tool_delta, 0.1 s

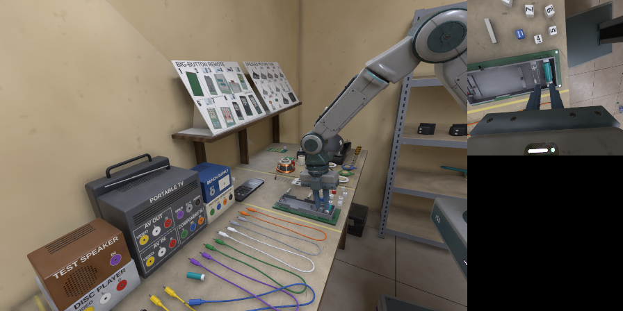R 263 427 623, 12 99 -9, 77 -15 -62, 17. Base. Camera 479, -3 33 94, 100 9 0

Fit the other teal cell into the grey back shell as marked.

R450478496509497516500 B500500500
